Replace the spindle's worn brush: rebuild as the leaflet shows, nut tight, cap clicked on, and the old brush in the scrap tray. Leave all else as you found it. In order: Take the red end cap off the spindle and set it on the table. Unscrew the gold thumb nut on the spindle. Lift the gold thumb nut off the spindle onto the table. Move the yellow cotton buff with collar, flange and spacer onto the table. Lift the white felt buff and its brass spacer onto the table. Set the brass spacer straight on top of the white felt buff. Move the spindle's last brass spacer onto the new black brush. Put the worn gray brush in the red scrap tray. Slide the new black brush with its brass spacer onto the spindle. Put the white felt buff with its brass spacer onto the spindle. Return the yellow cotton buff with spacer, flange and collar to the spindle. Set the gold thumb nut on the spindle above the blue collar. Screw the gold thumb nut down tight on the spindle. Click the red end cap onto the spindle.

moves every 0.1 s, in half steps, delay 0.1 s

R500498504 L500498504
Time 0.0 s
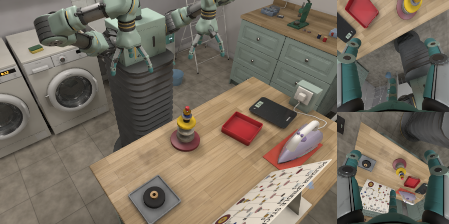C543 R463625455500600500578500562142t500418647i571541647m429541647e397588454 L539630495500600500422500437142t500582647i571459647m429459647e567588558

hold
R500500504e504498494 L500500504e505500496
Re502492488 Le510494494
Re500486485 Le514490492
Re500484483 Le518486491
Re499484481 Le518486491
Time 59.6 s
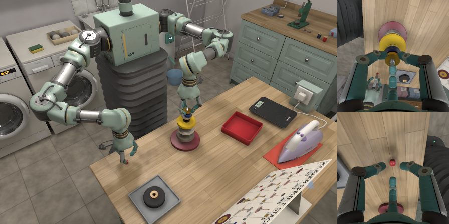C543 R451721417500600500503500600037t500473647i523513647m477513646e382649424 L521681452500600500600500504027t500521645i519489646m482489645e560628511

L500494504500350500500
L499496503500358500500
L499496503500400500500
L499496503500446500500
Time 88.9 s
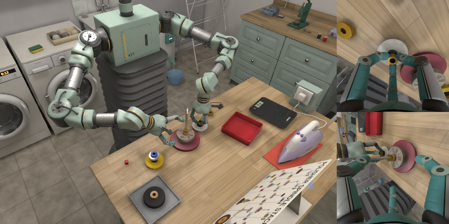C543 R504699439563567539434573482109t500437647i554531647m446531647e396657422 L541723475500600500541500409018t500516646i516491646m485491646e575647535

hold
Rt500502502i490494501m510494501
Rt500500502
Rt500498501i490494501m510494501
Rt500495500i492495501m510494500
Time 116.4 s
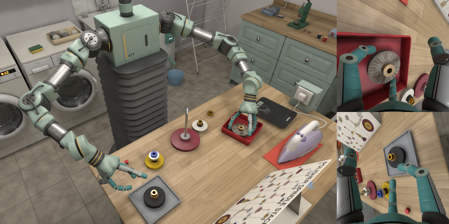C543 R464706376574565482438576522083t500409643i519510647m469517647e367655431 L596724461487581443495442419128t500588644i544474647m433462647e580656559

Ri507504501m490506501
Ri508505502m490506501
Rt500501500i508505501m490506500
Ri507504500m490506499
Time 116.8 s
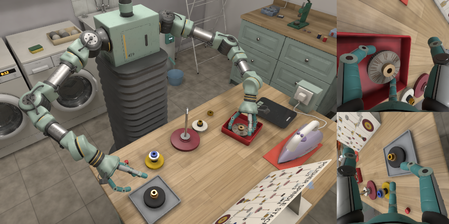C543 R464706376574565482438576522099t500407642i527516648m457524648e367655431 L596724461487581443495442419128t500588644i544474647m433462647e580656559

Ri507504500m490506499
Ri508504500m491506499
Ri508504500m493504499
Ri508504500m495503500
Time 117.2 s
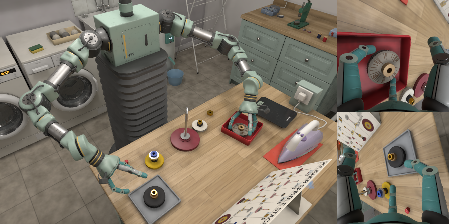C543 R464706376574565482438576522114t500408642i536520648m445532647e367655431 L596724461487581443495442419128t500588644i544474647m433462647e580656559

Ri507504499m496502500
Rt500501501i507504499m497502500
Ri506504499m497502500
Rt500502501m497502500
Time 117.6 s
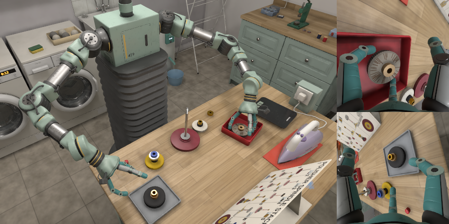C543 R464706376574565482438576522124t500409643i544525647m441534647e367655431 L596724461487581443495442419128t500588644i544474647m433462647e580656559

R503498501m497502500 L499494503
R516508496502498499500m497502500 L498480505
R533520491t500501500m497502500 L499462509
R555534482504494499500m497502500 L501444513e511464511
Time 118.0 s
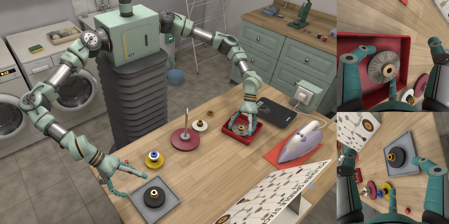C543 R465707375574565483438576522129t500410644i547527647m437537647e369656430 L596723461487581443495442419128t500588644i544474647m433462647e581655560

R570544476504494499500m497502500 L503434518
R580548473506494498500t500501501m497501500 L508430538
R577550476506494498500 L512436558
R564542483t500501500 L517442581
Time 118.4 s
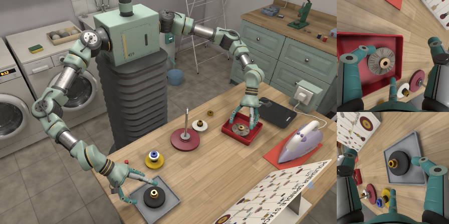C543 R477714371575565488438576522131t500411644i547527647m433539647e385663427 L597713465487581443495442419128t500588644i544474647m433462647e583648566

R549532489 L517446592
R537526496 L514456585
R529522497 L511466565
R519514499 L506480536
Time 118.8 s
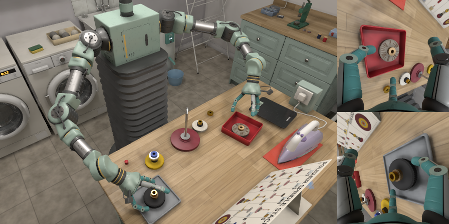C543 R486721369576564490439576522131t500412644i547527647m432539647e395667426 L600705479488581442495442419128t500588644i544474647m433462647e584643580

R510508498
hold
hold
R497496503
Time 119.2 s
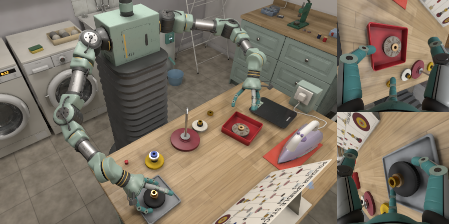C543 R488723368576565489438576522131t500412644i547527647m432539647e398667426 L601703482487581443495442419128t500588644i544474647m433462647e584642581

Ri491495500m501500499
hold
Ri491495500m502499500
Ri493496500m503498500
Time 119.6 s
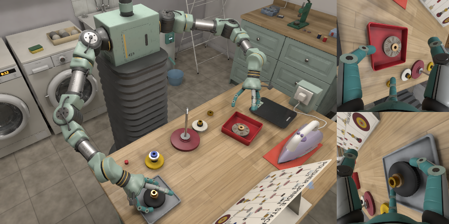C543 R488722369576565489438576522125t500412644i540523647m433539646e397667426 L601703482487581443495442419128t500588644i544474647m433462647e584642581

Ri493496500m504498501
Ri496498500m504498500
Ri497498499m504498500
Ri496498499
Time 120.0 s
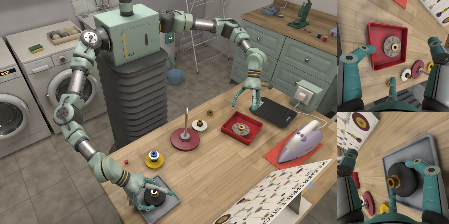C543 R488722368576565489438576522119t500412644i535520647m436537647e397667426 L601703482487581443495442419128t500588644i544474647m433462647e584642581

Ri495498499
Ri494498499
Ri493499499
hold
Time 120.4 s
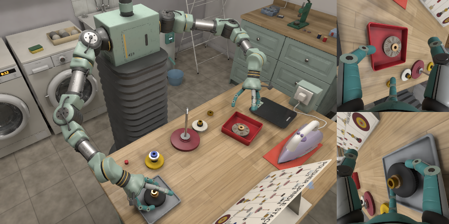C543 R488722368576565489438576522118t500412644i534519647m436537646e397667426 L601703482487581443495442419128t500588644i544474647m433462647e584642581

Ri494501499
hold
hold
hold
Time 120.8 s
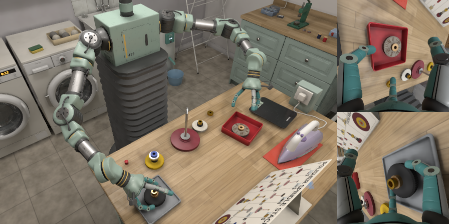C543 R488722368576565489438576522118t500412644i533520646m435537646e397667426 L601703482487581443495442419128t500588644i544474647m433462647e584642581

hold
R496496501
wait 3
R499474503 L482500503498506501500
R500450506 L464504506494512502500
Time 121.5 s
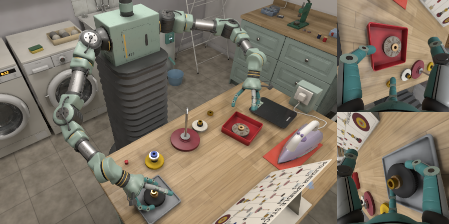C543 R488722368576564489438576522118t500412644i533520646m435537646e397667426 L601703482487581443495442419128t500588644i544474647m433462647e584642581

R510418524500494500500 L435510509491522504500
R518402546500488500500 L414512511488530507500
R531394574500482500500 L397516513486538508500
R540398590500478500500 L392518515484540509500
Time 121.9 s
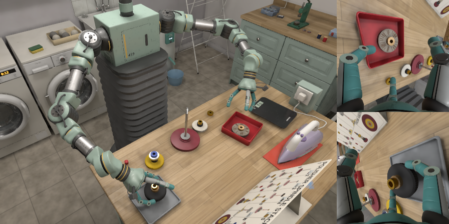C543 R490710373576564492438576519118t500412644i533520646m435537646e392660424 L590705483478578441486438423128t500588644i544474647m433462647e584645585

R544404599500474500500 L391520513484540509500
R547408602502474499500 L391520513484540509500
R547408602502474499500 L392518510485540510500
R548408604502474499500 L397518511484538509500
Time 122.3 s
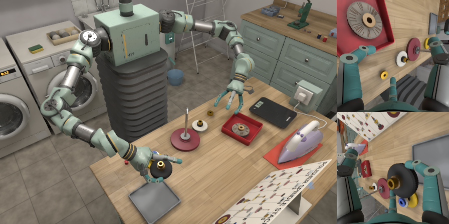C543 R497694389576564503436576511118t500412644i533520646m435537646e391653422 L572709485460571442473430434128t500588644i544474647m433462647e582650587

R547406602500472500500 L415514508488532507500
R545406603500472500500 L436510508491524506500
R545406603500474500500 L464504506
R545408603500474500500 L482500503
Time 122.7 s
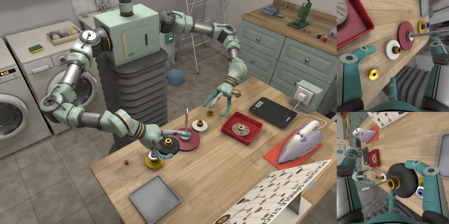C543 R505679406575564514435576501118t500412644i533520646m435537646e395647420 L558711486447565445464425445128t500588644i544474647m433462647e582654586

R548410604500474500500
R549414607502474499500
R551430613502472499500
R554450619502470499500
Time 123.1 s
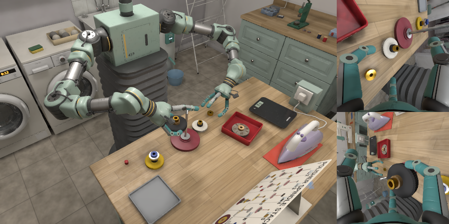C543 R514664424572564525435576491118t500412644i533520646m435537646e404641418 L556711486446565446464424445128t500588644i544474647m433462647e581654586

R556476624500468500500e582488500
R554496619500468500500e583496504
R541516593500476500500
R525528559500484500500
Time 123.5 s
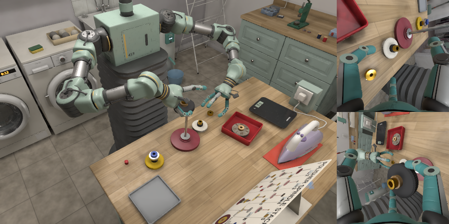C543 R523661444566565538438576480118t500412644i533520646m435537646e417639418 L557711486446565446464424445128t500588644i544474647m433462647e581654586

R509526529
hold
hold
hold
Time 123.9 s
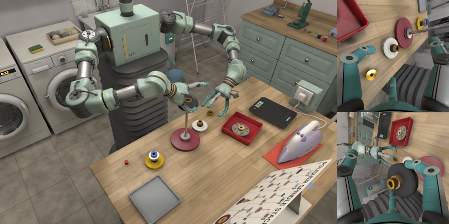C543 R526665450564565541439576477118t500412644i533520646m435537646e419641419 L557711486446565446464424445128t500588644i544474647m433462647e581654586

hold
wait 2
R497498499
L496498500
hold
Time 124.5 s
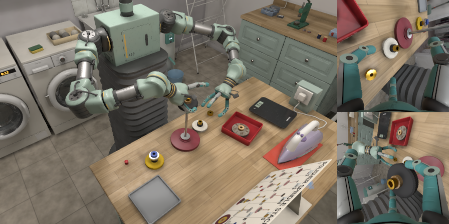C543 R526665450564565541439576477118t500412644i533520646m435537646e419641419 L557711486446565446464424445128t500588644i544474647m433462647e581654586

R496498501
R496498501
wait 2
R496506501
R496516501
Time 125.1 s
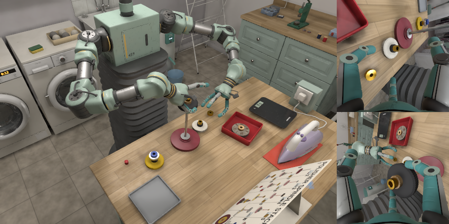C543 R526665450564565541439576477118t500412644i533520646m435537646e419642419 L557712486446565446464424445128t500588644i544474647m433462647e581654586

R496524501
R496526501
R496532501
R496538501
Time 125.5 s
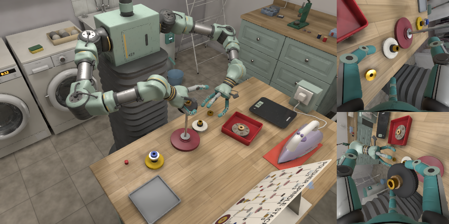C543 R526669450564565541439576477118t500412644i533520646m435537646e419644419 L557712486446565446464424445128t500588644i544474647m433462647e581654586

R496542501
R496538500
R496532500
R496524501
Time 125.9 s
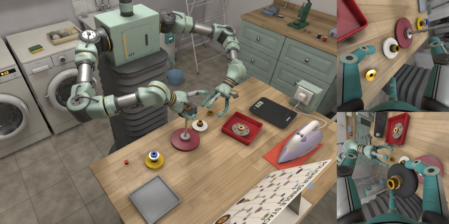C543 R526677450564565541439576477118t500412644i533520646m435537646e418649420 L557712486446565446464424445128t500588644i544474647m433462647e581654586

R496516501
hold
hold
hold
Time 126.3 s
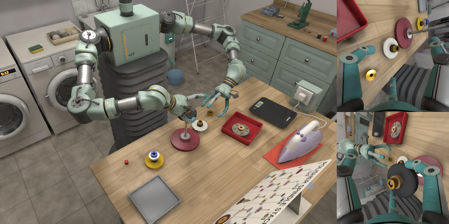C543 R526680450564565541439576477118t500412644i533520646m435537646e418650420 L557712486446565446464424445128t500588644i544474647m433462647e581654586

R496520501
R496546501
R496582501
R496606501
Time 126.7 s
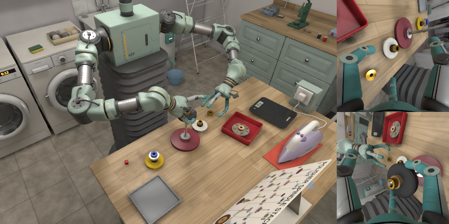C543 R526684450564565541439576477118t500412644i533520646m435537646e417654421 L557711486446565446464424445128t500588644i544474647m433462647e581654586

R496620501
R496622501
R496608501
R496588501
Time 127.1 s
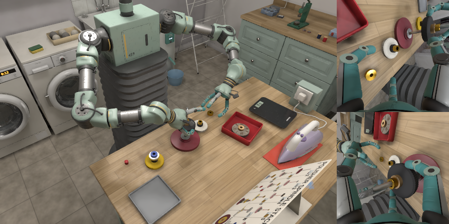C543 R526704450564564542439576477118t500412644i533520646m435537646e417665425 L557712486446565446464424445128t500588644i544474647m433462647e581654586

R496562501
R496542501
R496522501
hold
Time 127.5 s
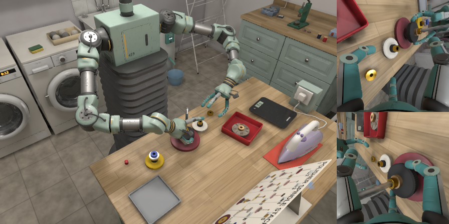C543 R526716450564564541439576477118t500412644i533520646m435537646e417670427 L557712486446565446464424445128t500588644i544474647m433462647e581654586

hold
Ri508505500m498501500
Ri510506501m499501501
Ri510507501m501500502
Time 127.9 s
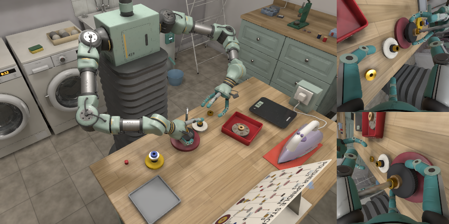C543 R526716450564565541439576477123t500412644i538523647m434537646e417670427 L557712486446565446464424445128t500588644i544474647m433462647e581654586

R498498501i510506500m499501501
Ri506503499m498502500
hold
Ri501500500
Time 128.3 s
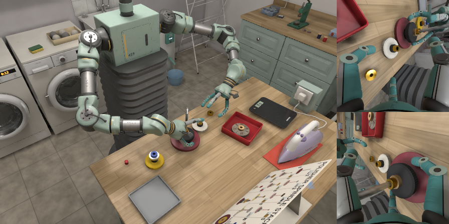C543 R526716450564565541439576477131t500412644i547528647m432539647e417670428 L556712486446565446464424445128t500588644i544474647m433462647e581654586

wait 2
R487486494 L486504491
R473474487 L474514478
R457460474 L457528461
R444454466 L449536452
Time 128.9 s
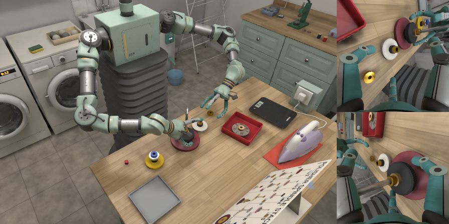C543 R523713448564565541439576477131t500412644i547527647m432539647e414668426 L554714483446564446464424445128t500588644i544474647m433462647e581656583

R432450458 L443538449
R424448455 L449536453e491528445
R433454460 L459530462e492522452
R448464471 L467526470e491522461
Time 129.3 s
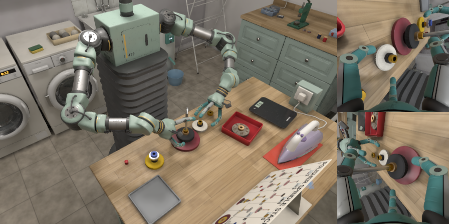C543 R511705440564565541439576477131t500412644i547527647m432539647e403662424 L545720475446565446465424445128t500588644i544474647m433462647e580661574

R471480486 L473522476e491520467
R487490494 L477520481e492518473
L487514488e495510476
R498496501
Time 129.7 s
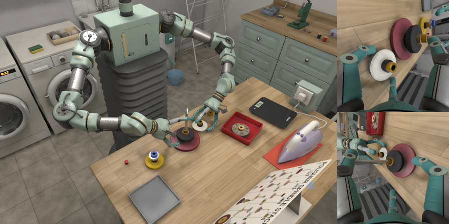C543 R508703438564565541439576477131t500412644i547527647m432539647e400661423 L541724471446565446464424445128t500588644i544474647m433462647e579664570

hold
hold
hold
Li491505500m503502500
Lm505502501
